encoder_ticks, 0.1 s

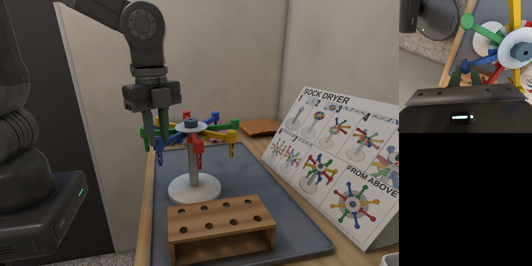R joints 3 18 101 0 62 -123, 432 -87 218, 0 0 -100, 87 50 0, 22. Torso joints 473. Base. Camera 461 -539 396, 13 92 -36, 99 -16 -4
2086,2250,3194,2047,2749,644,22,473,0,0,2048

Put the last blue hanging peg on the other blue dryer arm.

2087,2250,3194,2048,2748,644,38,473,0,0,2048
